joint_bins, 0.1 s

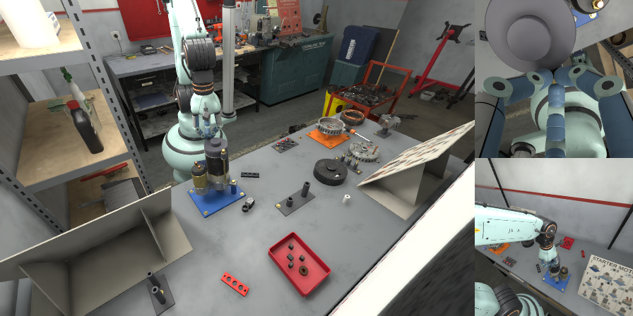R joints 13 -20 135 1 60 130, 242 -56 257, 0 0 -100, -81 -58 0, 5, tips 0 -10 146, 10 4 146, -8 8 147. Torso joints 308. Base. Camera 802 -302 658, -64 41 -65, 55 84 -1

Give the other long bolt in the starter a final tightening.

128 128 128 128 128 128 17 128 126 128 130 129 128 126 129 128 128 128 128 128
